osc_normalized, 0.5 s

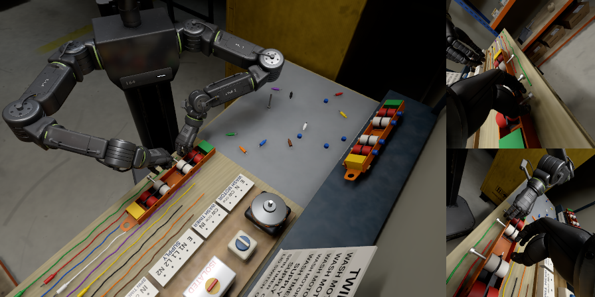R 497 -42 971, 7 4 -100, -43 90 0, 21, tips 13 23 105, 20 56 106, 5 57 106, -8 34 56, -18 33 50. L 391 63 894, 5 3 -100, -55 84 0, 23, tips 12 -22 104, 20 -57 105, 6 -57 105, -8 -34 55, -18 -33 49. Base. Camera 1046 -38 1748, -57 22 -79, 35 94 1

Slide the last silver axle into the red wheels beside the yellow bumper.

[0.000, 0.000, 0.000, 0.000, 0.000, 0.000, 0.48, 0.000, 0.000, 0.000, 0.000, 0.000, 0.000, 0.000, 0.000, 0.000, 0.000, 0.000, 0.000, 0.000, 0.000, 0.000, 0.145, 0.327, 0.296, 0.053, -0.178, -0.120, 0.41, 0.000, 0.000, 0.000, 0.000, 0.000, 0.000, 0.000, 0.000, 0.000, 0.000, 0.000, 0.000, -0.004, -0.001, 0.010, 0.000, 0.000, 0.000]
